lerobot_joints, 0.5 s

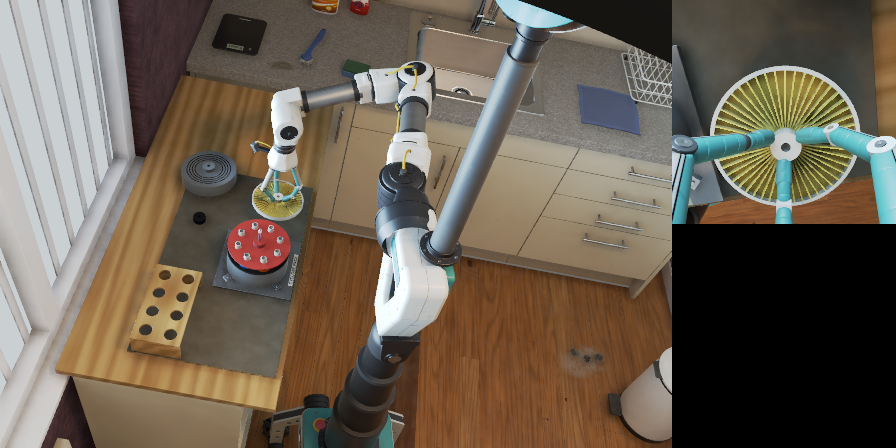R joints 82 107 -99 114 -95 74 -32, 274 -507 81, 0 0 -100, -77 -64 0, 23, tips 0 -17 199, 16 10 199, -16 9 199. Torso joints 480. Base. Camera 387 827 1610, -14 -62 -77, -99 5 14
{"j1.pos": 82.2, "j2.pos": 106.8, "j3.pos": -98.9, "j4.pos": 114.0, "j5.pos": -95.0, "j6.pos": 73.8, "j7.pos": -32.2, "grip.pos": 13, "thumb_x.pos": 0.0, "thumb_y.pos": -16.7, "thumb_z.pos": 198.7, "index_x.pos": 16.5, "index_y.pos": 9.8, "index_z.pos": 198.8, "middle_x.pos": -16.0, "middle_y.pos": 9.3, "middle_z.pos": 199.0, "t1.pos": 480.0, "forward.pos": 0.0, "left.pos": 0.0, "turn_left.pos": 0.0}

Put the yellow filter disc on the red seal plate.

{"j1.pos": 88.4, "j2.pos": 100.4, "j3.pos": -85.8, "j4.pos": 123.7, "j5.pos": -88.6, "j6.pos": 92.0, "j7.pos": -16.7, "grip.pos": 5, "thumb_x.pos": 0.0, "thumb_y.pos": -2.7, "thumb_z.pos": 193.6, "index_x.pos": -3.6, "index_y.pos": -2.2, "index_z.pos": 190.8, "middle_x.pos": 4.3, "middle_y.pos": -2.6, "middle_z.pos": 190.9, "t1.pos": 480.6, "forward.pos": -0.1, "left.pos": -0.1, "turn_left.pos": 0.0}
